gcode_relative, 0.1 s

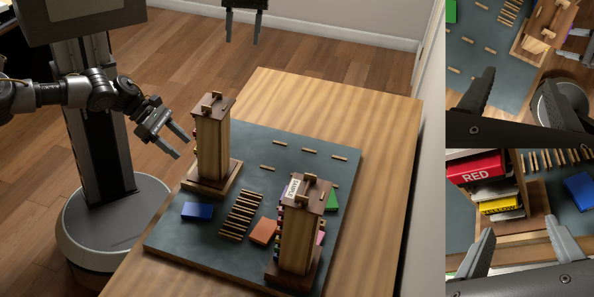R 528 92 947, 57 52 -64, 67 -74 0, 60. L 508 286 1204, 34 -26 -90, -62 -79 0, 57. Base. Camera 1441 -274 1756, -67 36 -64, 48 88 0

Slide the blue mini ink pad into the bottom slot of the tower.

T1 G91 G1 X18.3 Y-12.3 Z-10.4 A-1.0 B0.8 C1.5 S60.1
